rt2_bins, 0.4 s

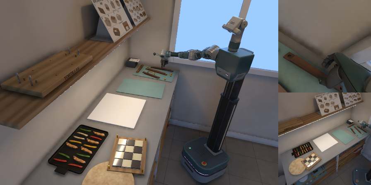R 114 -801 45, 0 1 -100, -74 -67 -1, 35, tips 15 22 124, 24 71 125, 6 72 125, -10 40 66, -21 40 59. Base. Camera 1324 946 1009, -39 -75 -53, -90 44 3

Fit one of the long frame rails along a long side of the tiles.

0 129 129 127 128 128 128 162 128 128 128 128 128 128 128 128 128 128 128 128 128 128 128 128 128 128
